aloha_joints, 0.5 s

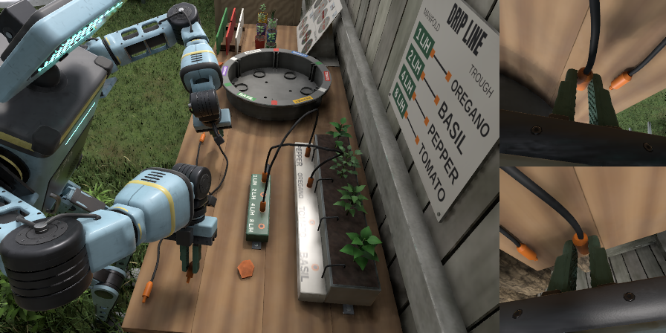R joints 141 35 -120 111 -89 94 -11, 476 -259 65, 0 -47 -88, 99 -12 6, 14. L joints 137 32 -115 112 -92 97 -3, 472 226 63, 6 47 -88, -98 -14 -13, 14. Torso joints 360. Base. Camera 626 -629 771, -4 71 -71, 100 7 2
[2.398, 0.550, -2.006, 1.955, -1.600, 1.685, -0.054, 0.13, 2.457, 0.608, -2.086, 1.929, -1.557, 1.649, -0.200, 0.13, 0.360, 0.000, 0.000, 0.000]

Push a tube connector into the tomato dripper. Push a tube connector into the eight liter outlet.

[2.402, 0.445, -1.838, 1.882, -1.623, 1.465, 0.413, 0.00, 2.428, 0.718, -1.896, 1.712, -1.483, 1.366, -0.235, 0.00, 0.360, 0.000, 0.000, 0.000]
